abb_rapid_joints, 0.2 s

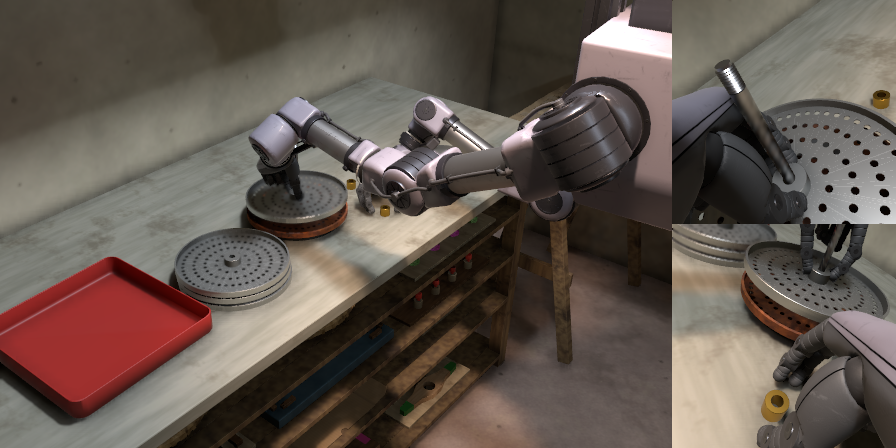R joints 20 -5 94 30 -90 -23, 538 -121 18, -18 27 -95, 81 59 2, 44, tips 15 19 125, 23 75 126, 5 80 126, -11 40 66, -27 38 59. L joints 52 -15 46 21 -70 -23, 687 3 69, -15 -25 -96, -81 58 -3, 23, tips 15 -27 124, 22 -65 125, 5 -64 125, -11 -40 59, -27 -38 54. Torso joints 459. Base. Camera -219 1122 866, 50 -69 -52, -82 -58 -1
T_ROB_R: MoveAbsJ [20.4,-4.7,93.7,30.0,-89.7,-23.0], vmax, fine, tool0;
T_ROB_R: g_MoveTo 43.8;
T_ROB_R: Set_thumb [14.5,18.7,124.7];
T_ROB_R: Set_index [23.0,74.7,125.8];
T_ROB_R: Set_middle [5.0,80.4,125.5];
T_ROB_R: Set_ring [-11.3,40.1,65.6];
T_ROB_R: Set_little [-27.0,37.5,59.2];
T_ROB_L: MoveAbsJ [52.0,-15.0,46.0,21.3,-69.9,-22.8], vmax, fine, tool0;
T_ROB_L: g_MoveTo 22.5;
T_ROB_L: Set_thumb [14.9,-26.7,124.4];
T_ROB_L: Set_index [22.0,-64.7,125.5];
T_ROB_L: Set_middle [5.0,-63.8,124.9];
T_ROB_L: Set_ring [-11.5,-40.1,58.9];
T_ROB_L: Set_little [-27.1,-37.6,54.2];
Set_torso [458.6];
Set_base [0.0,0.0,0.0];

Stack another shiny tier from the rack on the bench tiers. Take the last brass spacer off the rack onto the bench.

T_ROB_R: MoveAbsJ [20.3,-4.7,93.7,29.9,-89.8,-23.0], vmax, fine, tool0;
T_ROB_R: g_MoveTo 41.0;
T_ROB_R: Set_thumb [14.6,18.8,124.7];
T_ROB_R: Set_index [23.1,74.8,125.8];
T_ROB_R: Set_middle [5.0,74.3,126.0];
T_ROB_R: Set_ring [-11.4,40.1,65.7];
T_ROB_R: Set_little [-27.1,37.5,59.3];
T_ROB_L: MoveAbsJ [51.9,-15.2,48.9,20.6,-72.6,-21.6], vmax, fine, tool0;
T_ROB_L: g_MoveTo 7.5;
T_ROB_L: Set_thumb [18.1,-56.4,113.6];
T_ROB_L: Set_index [21.0,-47.6,119.5];
T_ROB_L: Set_middle [5.0,-51.5,120.2];
T_ROB_L: Set_ring [-11.4,-41.0,57.2];
T_ROB_L: Set_little [-27.1,-38.6,52.7];
